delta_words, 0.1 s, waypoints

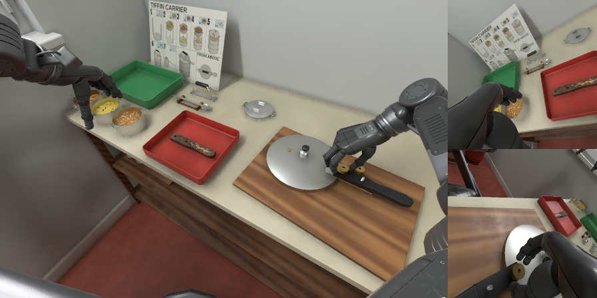R 287 495 361, 0 100 1, -100 0 0, 35, tips 15 22 124, 24 72 125, 6 72 125, -10 40 66, -22 39 60. L -309 315 429, 0 100 0, -23 0 -97, 96, tips 15 12 123, 21 -106 124, 4 -106 125, -13 -107 122, -28 -104 102. Base. Camera 1368, -5 75 67, 100 7 0

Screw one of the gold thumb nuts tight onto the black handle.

R right 1 down 1 near 1 tipnear 1 ccw 9 tipright 1t500499500i501501500m500500500r500500500l500500500 L left 1 down 1 tipaway 0 B500500500
